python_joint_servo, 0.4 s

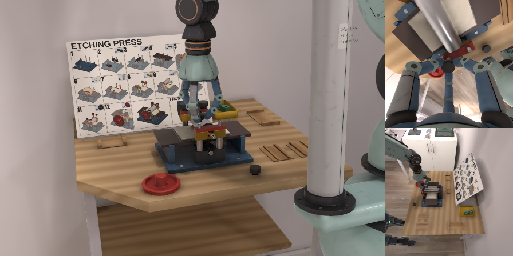R joints -36 22 112 -5 42 -167, 360 266 140, 0 0 -100, -89 -45 0, 22, tips 0 -20 146, 16 9 146, -17 9 146. Torso joints 308. Base. Camera -558 561 482, 89 -27 -36, -30 -95 -2
arm.servo_j([-0.631, 0.386, 1.951, -0.083, 0.732, -2.920])
arm.gripper.move(0.022)
arm.move_thumb(0.000, -0.020, 0.146)
arm.move_index(0.016, 0.009, 0.146)
arm.move_middle(-0.017, 0.009, 0.146)
torso.move(0.308)
base.move(0.000, 0.000, 0.000)

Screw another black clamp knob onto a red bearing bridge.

arm.servo_j([-0.630, 0.410, 1.954, -0.087, 0.711, -2.910])
arm.gripper.move(0.007)
arm.move_thumb(0.000, -0.012, 0.142)
arm.move_index(0.005, 0.003, 0.140)
arm.move_middle(-0.005, 0.002, 0.140)
